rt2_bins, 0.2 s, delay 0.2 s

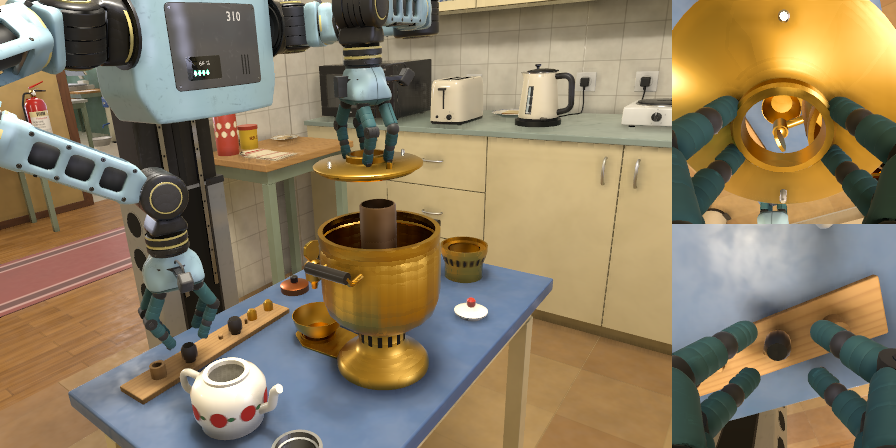R 264 -249 75, -1 0 -100, -33 -94 0, 33, tips 19 -24 131, 19 25 131, -19 25 131, -19 -25 131. L 414 40 311, 0 1 -100, 92 -40 -1, 55, tips 19 35 130, 19 -36 131, -19 -35 131, -19 34 131. Base. Camera 910 -620 476, -62 72 -33, 77 64 -6

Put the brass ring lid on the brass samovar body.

0 128 128 128 128 128 128 179 128 128 128 128 128 128 128 128 128 128 128 128 148 106 125 128 128 153 164 128 128 128 128 128 128 128 128 128 128 128 128 128 128 128
